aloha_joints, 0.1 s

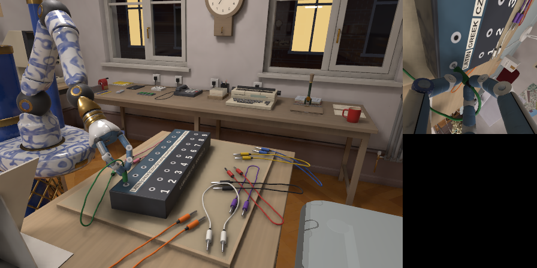R joints -28 22 -43 125 133 15 -124, 596 -93 125, 72 -14 -68, 67 -13 74, 9, tips 0 -22 147, 8 2 146, -8 3 146. Torso joints 506. Base. Camera 1095 -556 478, -45 82 -36, 87 49 1
[-0.491, 0.378, -0.744, 2.189, 2.324, 0.254, -2.168, 0.07, 0.000, -0.022, 0.147, 0.008, 0.002, 0.146, -0.008, 0.003, 0.146, 0.506, 0.000, 0.000, 0.000]

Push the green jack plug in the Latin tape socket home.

[-0.493, 0.386, -0.747, 2.190, 2.330, 0.260, -2.170, 0.10, 0.000, -0.020, 0.146, -0.013, -0.003, 0.133, 0.012, -0.003, 0.133, 0.506, 0.000, 0.000, 0.000]
